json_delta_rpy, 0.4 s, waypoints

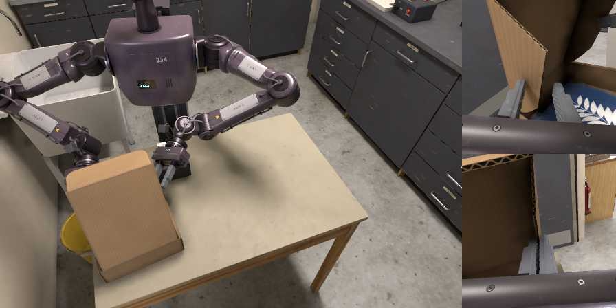R 571 -189 1014, 98 13 -15, 12 -99 -10, 2. L 507 7 1002, 88 -40 -23, -46 -81 -35, 37. Base. Camera 1094 166 1759, -67 7 -74, 11 99 0

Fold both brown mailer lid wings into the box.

{"right": {"position": {"x": -3.1, "y": 4.8, "z": -5.6}, "rotation": {"roll": -1.1, "pitch": 0.6, "yaw": 0.6}, "grip": 0.00}, "left": {"position": {"x": 2.1, "y": -0.7, "z": 1.1}, "rotation": {"roll": 0.3, "pitch": -0.3, "yaw": -0.4}, "grip": 0.33}, "base": {"forward": -0.1, "left": 0.2, "turn_left": 0.0}}
